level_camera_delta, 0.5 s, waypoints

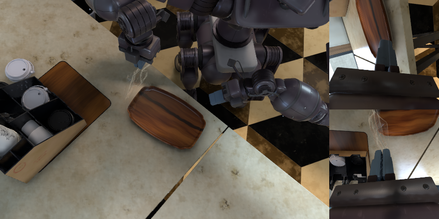R -25 714 441, 3 100 -1, 89 -3 -45, 2. L 223 929 429, -83 56 -10, 55 83 9, 0. Camera 1760, 5 92 38, 100 -6 0

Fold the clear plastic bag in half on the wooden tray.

R560529460505504511498 L500499500500500500500
